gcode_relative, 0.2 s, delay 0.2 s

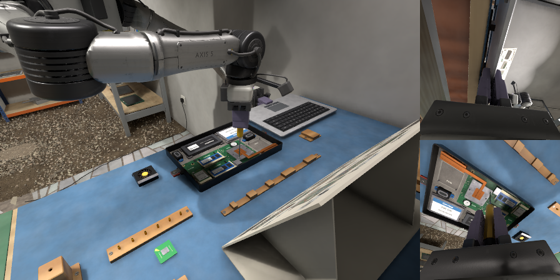R 586 -171 137, 0 0 -100, 4 -100 0, 16. L 639 231 12, 75 -66 0, 0 0 100, 5. Base. Camera 659 -672 406, -26 80 -54, 96 26 -7

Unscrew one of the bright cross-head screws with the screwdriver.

T1 G91 G1 X-1.0 Y0.9 Z0.0 A-0.4 B0.1 C24.3 S0.0
T2 G91 G1 X0.0 Y0.0 Z0.0 A0.0 B0.0 C0.0 S0.0
